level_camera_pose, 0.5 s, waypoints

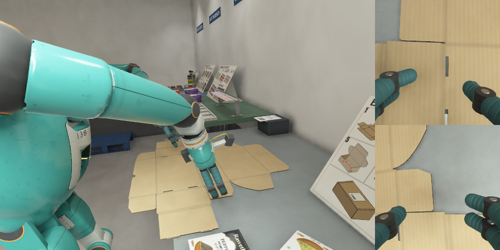R 47 314 500, 29 91 29, 11 26 -96, 64, tips 0 -43 146, 12 38 146, -12 38 146. L -89 336 873, 39 92 -1, 12 -6 -99, 60, tips 0 36 146, 12 -30 147, -12 -50 147. Base. Camera 1197, -3 29 96, 100 9 0
R512579375529591529511526404064t500500500i500500500m500500500 L478584468539592499512494401060t500500500i500500500m500500500 B500500500

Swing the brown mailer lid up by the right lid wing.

R516575376507586551496551414059t500505500 L454587455528596504515500401028t500476500i500518499m500499500
